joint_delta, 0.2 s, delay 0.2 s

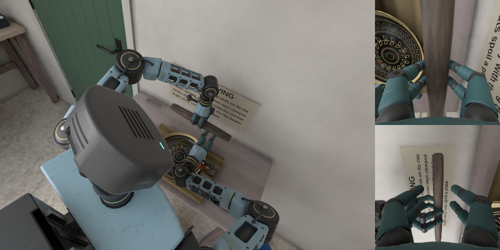R joints 67 18 -111 111 -32 -91 -74, 500 29 151, 98 18 0, 0 0 -100, 49, tips 18 -33 131, 19 33 131, -19 33 131, -19 -33 131. L joints 109 24 -118 78 -68 75 58, 544 122 149, 0 0 -100, 98 19 0, 33, tips 19 24 130, 19 -25 131, -19 -24 131, -19 24 131. Torso joints 677. Base. Camera 20 -158 855, 52 34 -79, 68 -72 13

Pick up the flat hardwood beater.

R500498501498501503500499r500500500 L502500502499503505496485t500492498i500511497m500513496r500487496 B500500500
